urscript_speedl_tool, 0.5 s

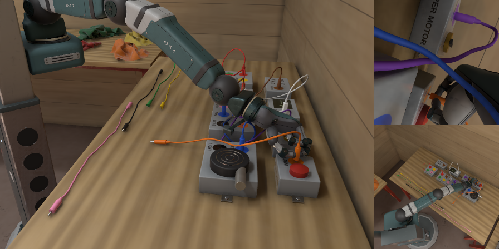R 252 420 645, 26 46 -85, 96 -1 28, 0, tips 17 38 105, 18 58 108, 7 45 62. Base. Camera 481, 0 46 89, 100 0 0

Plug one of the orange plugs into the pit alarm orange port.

speedl(in_tool([0.004, -0.001, -0.002, 0.00, 0.00, 0.00]), a=5)
rq_move(255)
set_thumb([0.000, 0.000, 0.000])
set_index([0.000, 0.000, 0.000])
set_middle([0.000, 0.000, 0.000])
set_base([0.000, 0.000, 0.000])
